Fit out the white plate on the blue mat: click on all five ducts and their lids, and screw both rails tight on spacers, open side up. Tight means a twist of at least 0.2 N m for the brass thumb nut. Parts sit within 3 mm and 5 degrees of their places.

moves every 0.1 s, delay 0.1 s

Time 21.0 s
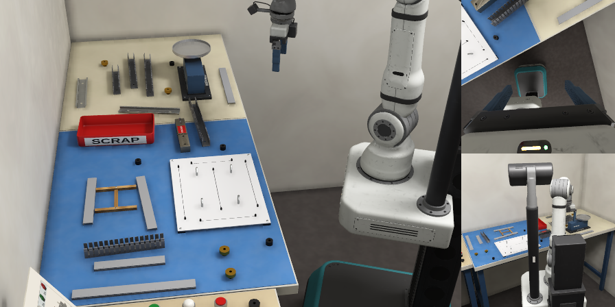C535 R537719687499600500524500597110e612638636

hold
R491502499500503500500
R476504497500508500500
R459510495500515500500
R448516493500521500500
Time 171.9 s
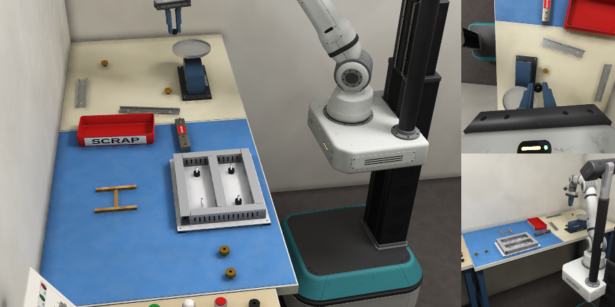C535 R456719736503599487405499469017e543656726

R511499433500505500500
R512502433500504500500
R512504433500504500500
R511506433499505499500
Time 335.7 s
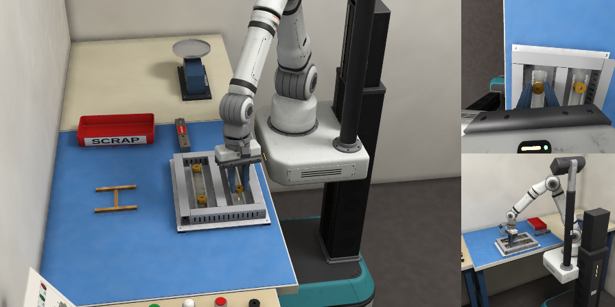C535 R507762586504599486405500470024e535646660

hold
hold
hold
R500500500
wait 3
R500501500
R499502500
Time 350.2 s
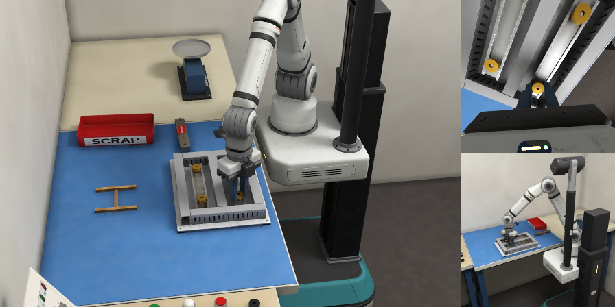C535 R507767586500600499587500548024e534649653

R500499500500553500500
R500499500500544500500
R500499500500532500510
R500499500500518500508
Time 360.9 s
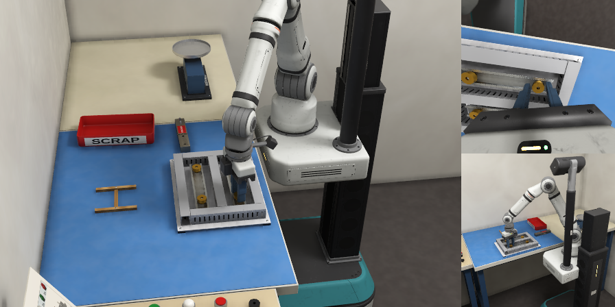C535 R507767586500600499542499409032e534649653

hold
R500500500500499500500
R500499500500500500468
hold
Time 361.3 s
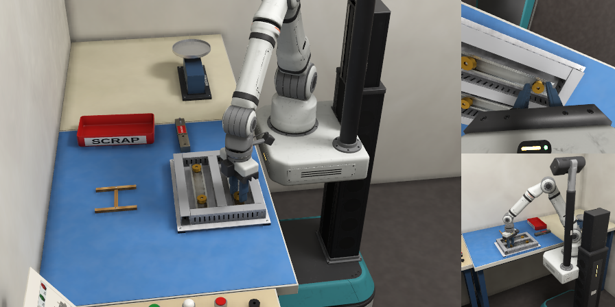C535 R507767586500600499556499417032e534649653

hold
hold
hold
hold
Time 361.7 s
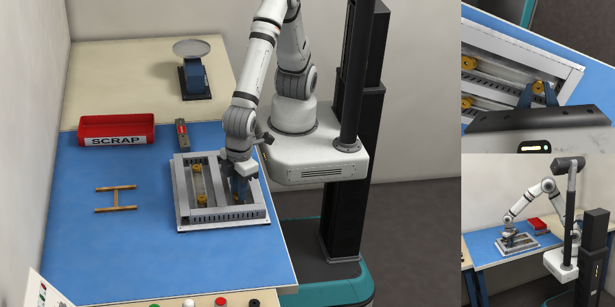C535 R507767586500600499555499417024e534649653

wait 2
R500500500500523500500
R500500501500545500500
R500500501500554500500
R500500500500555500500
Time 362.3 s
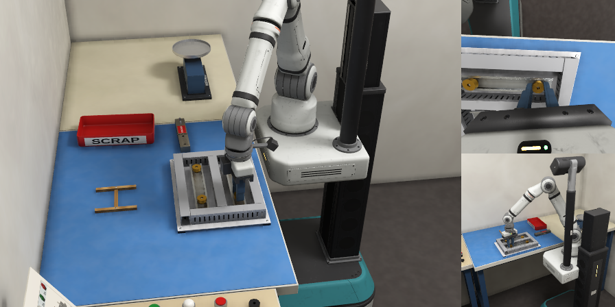C535 R507767586500600499506499400023e534649653

R500500500500555500500
R500500500500555500500
R500500500500555500500
R500500500500555500500
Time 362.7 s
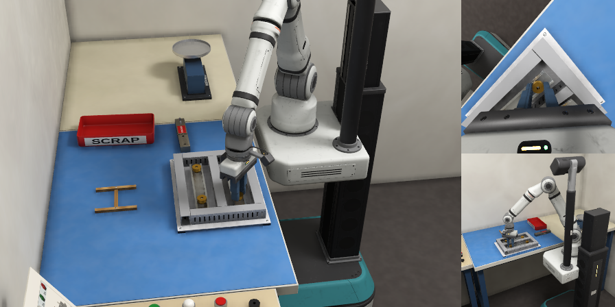C535 R507767586500600499439499420023e534649653

R500500500500555500500
R500500500500555500500
R500500500500555499500
R500500500500555499500
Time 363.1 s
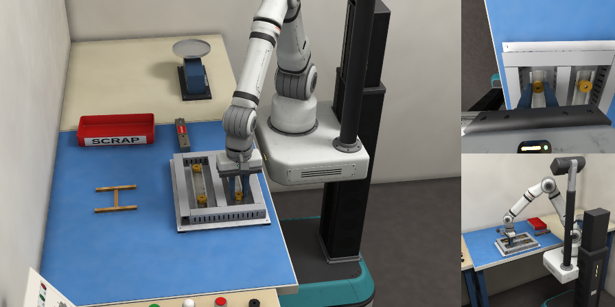C535 R507767586500600499401500489023e534649653

R500500500500555500500
R500500500500555499500
R499500500500555499500
R499500500500555500500
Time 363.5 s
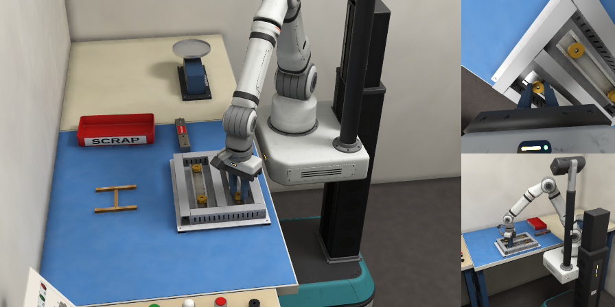C535 R507767586500600499424501565023e534649653

R499500500500555500500
R499500500500555500500
R499500500500555500500
R499500500500555500500
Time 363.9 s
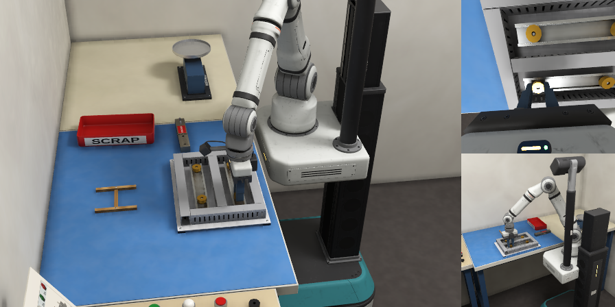C535 R507767586500600499495501600023e534649653

R499500500500555500500
R499500500500555499500
R499500501500555499500
R499500501501555500500
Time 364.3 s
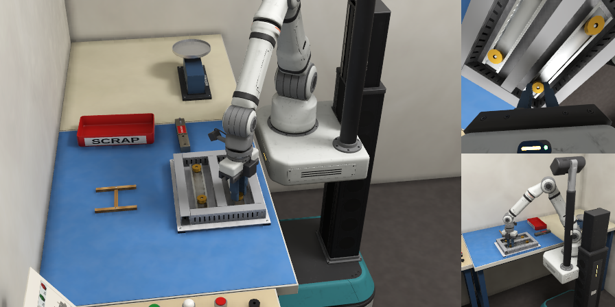C535 R507767586501600499569500572023e534649653

R499500501501555500500
R499500501501553500500
R500500501500544500500
R500500501500532500510
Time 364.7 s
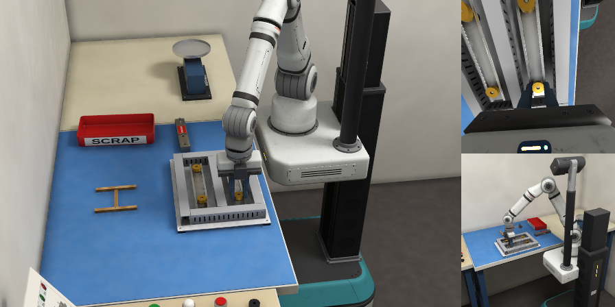C535 R507767586500600499600500502023e534649653

R500500501500517500500
R500500501500506500500
hold
R500500500500496500500
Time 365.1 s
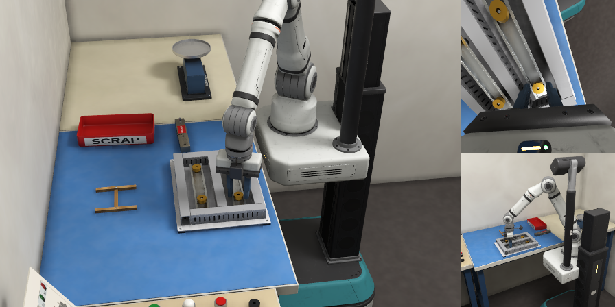C535 R507767586500600499598499480033e534649653

R500500500500477500500
R500500500500457500500
R500500500500447500500
R500500500500445500500
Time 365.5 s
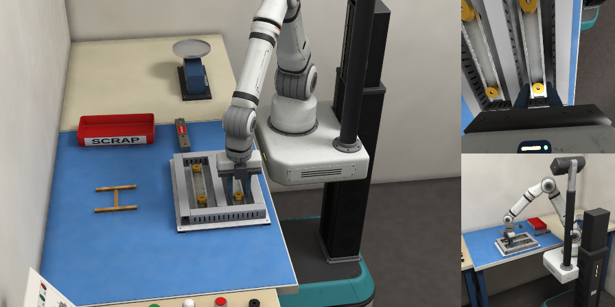C535 R507767586500600499597500522033e534649653

R500500500500444500500
R500500500500444500500
R500499500500445500500
R500499500500445500500
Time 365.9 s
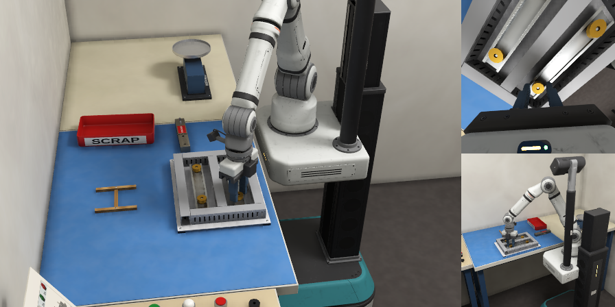C535 R507767586500600499550501587033e534649653

R500500500500445500500
R500500500500445500500
R500500500500445500500
R500500500500445500500
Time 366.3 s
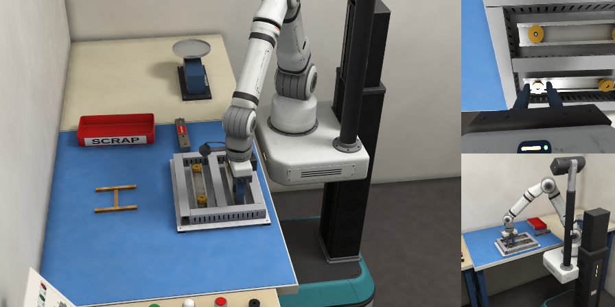C535 R507767586500600499471501596033e534649653

R500500500500445500500
R500500500500444500500
R500499500500444500500
R500500500500445500500
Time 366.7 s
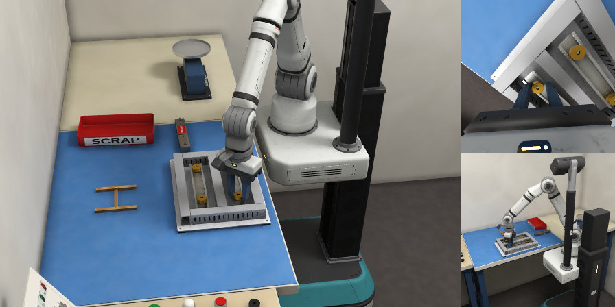C535 R507767586500600499410501544033e534649653

R500500500500445500500
R500500500500445500500
R500499500500445500500
R500500500500445500500
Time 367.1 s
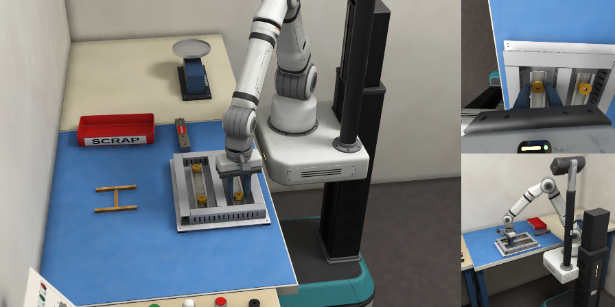C535 R507767586500600499406500465033e534649653

R500500500500445500500
R500500500500446500500
R500500500500455500500
R500500500500468500500
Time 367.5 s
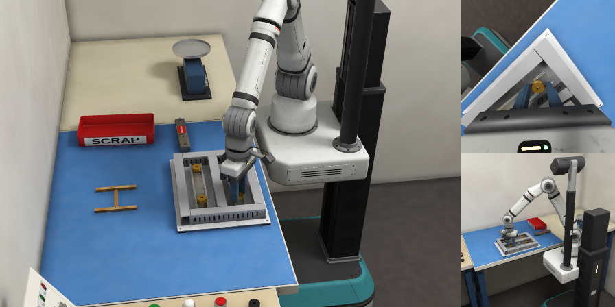C535 R507767586500600499466500406033e534649653

R500500500500483500500
hold
hold
R500499500499500500467
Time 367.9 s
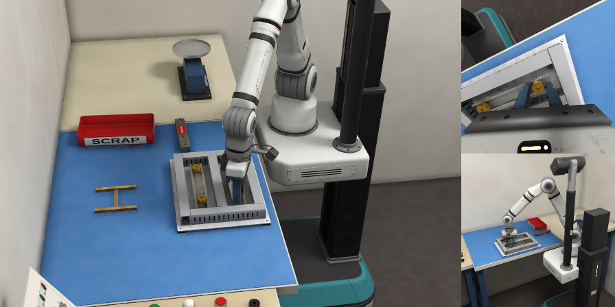C535 R507767586500600500480500402033e534649653

hold
hold
hold
hold
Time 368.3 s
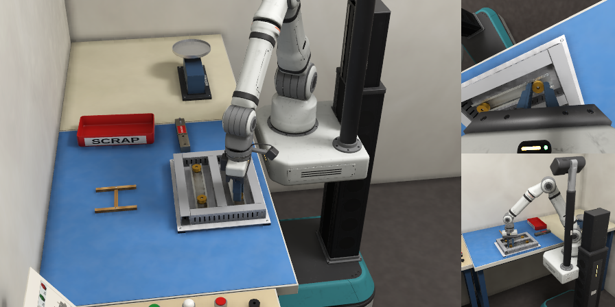C535 R507767586500600499481499402023e534649653

hold
R500500500501520500500
R500500500501541500500
R500500500500549500500
R500500500500549499500
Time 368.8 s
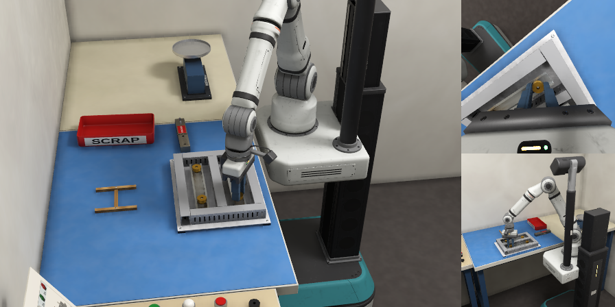C535 R507767586500600499445499416023e534649653

R500500500500549499500
R500500500501549500500
R500500500501549500500
R500500500500550500500
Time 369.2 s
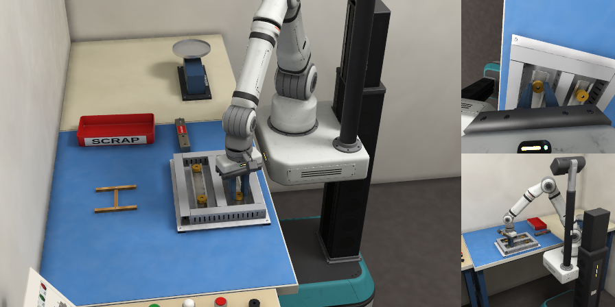C535 R507767586500600499406500465023e534649653

R500500500500550500500
R500500500500549500500
R500500500500549500500
R499500500500548500500
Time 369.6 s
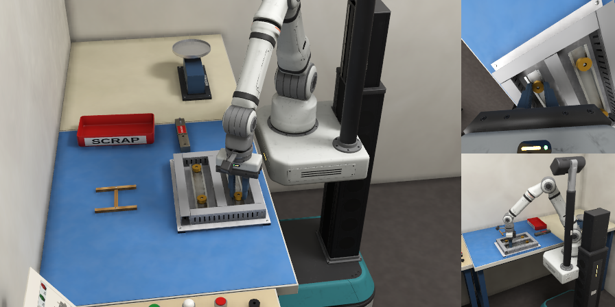C535 R507767586500600499407501537023e534649653

R499500500500540500500
R499500500500531500500
R499500500500527500500
R499500500500526500500
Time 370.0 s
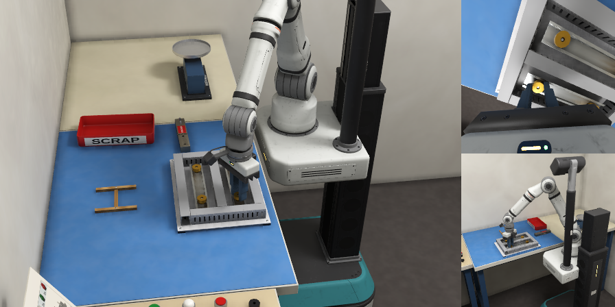C535 R507767586500600499444501583023e534649653

R499500500500526500500
R499500500500526500500
R499500500500526500500
R499500500500526500500
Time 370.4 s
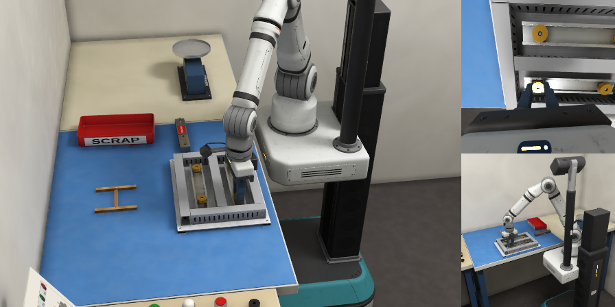C535 R507767586500600499479501598023e534649653

R499500500500526500500
R499500500500526500500
R499500500500526500500
R499500500500526500500
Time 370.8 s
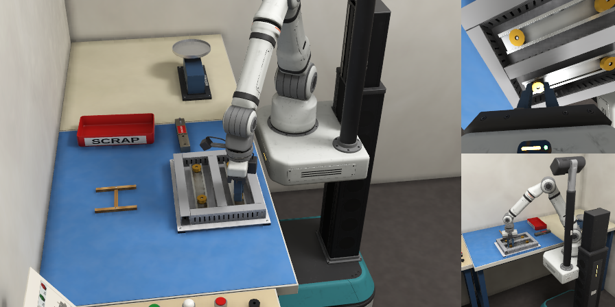C535 R507767586500600499518501598023e534649653

R499500500500526500500
R499500501500525500500
R500500500500500500500
hold
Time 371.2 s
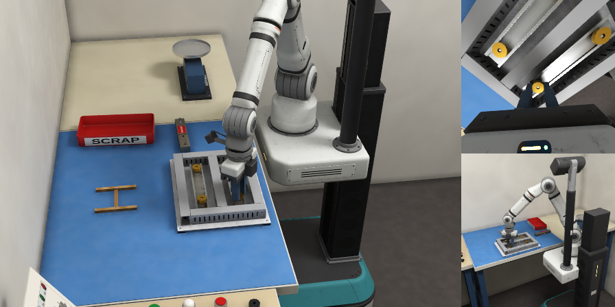C535 R507767586500600499553501585023e534649653

hold
hold
hold
R500500500500501500500
R500500500500508500500
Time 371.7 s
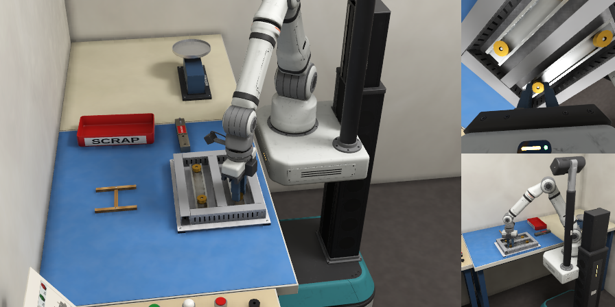C535 R507767586500600499546501589023e534649653

R500500500500516500500
R500500500500520500500
R500500500500519500500
R500500500500512500500
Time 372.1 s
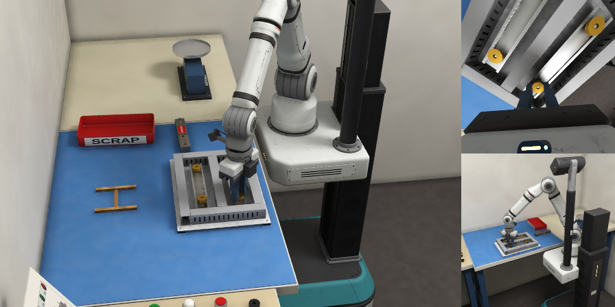C535 R507767586500600499566500575023e534649653

hold
R500500500500502500500
hold
R500500500500502500510
hold
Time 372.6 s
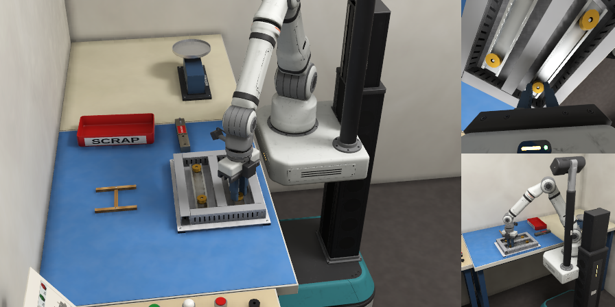C535 R507767586500600499568500573023e534649653

hold
hold
hold
hold
R500487500
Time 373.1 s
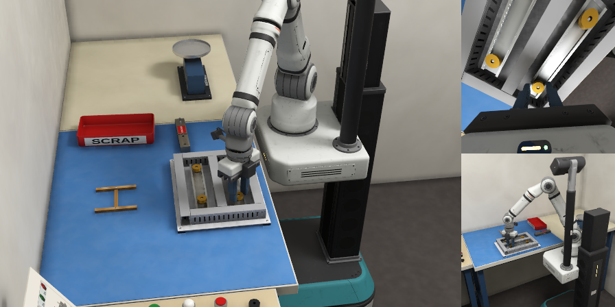C535 R507767586500600499569500572033e534649653

R499473501500500500527
R495463506
R490460511
R486459514
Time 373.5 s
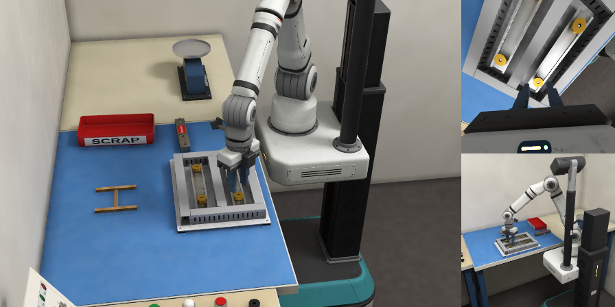C535 R507758587500600499569501572039e536646658

R486460515
R489471512
R493484508
R497494503
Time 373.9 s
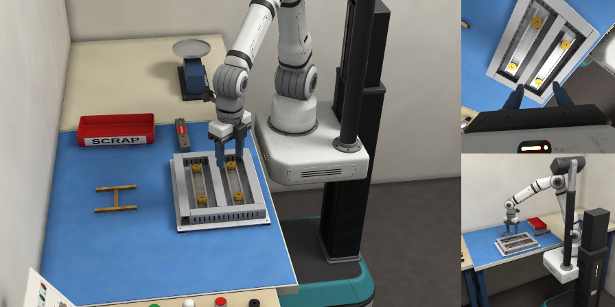C535 R501741593501600499569500572060e538642669

R499498500500500501500
hold
R500501500
hold
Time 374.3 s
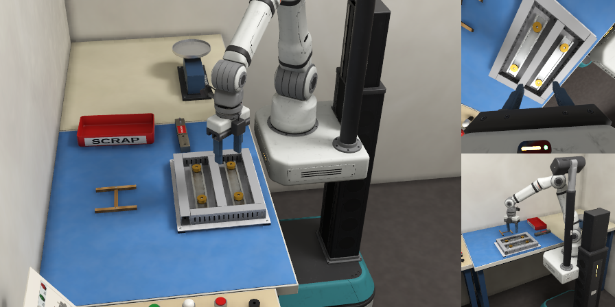C535 R500740594500600499569501572060e538642669

hold
hold
hold
hold
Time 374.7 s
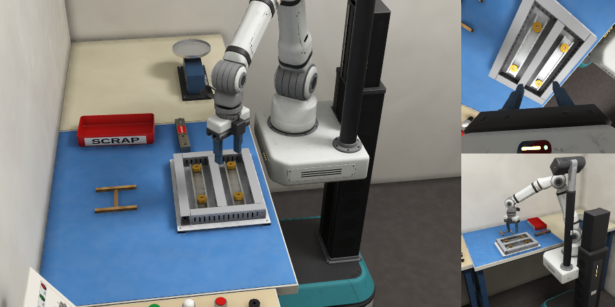C535 R500741594500600499569501572060e538642669

hold
hold
hold
hold
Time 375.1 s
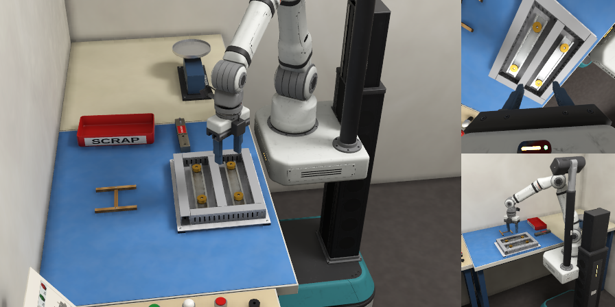C535 R500741594500600499569501572060e538642669

done
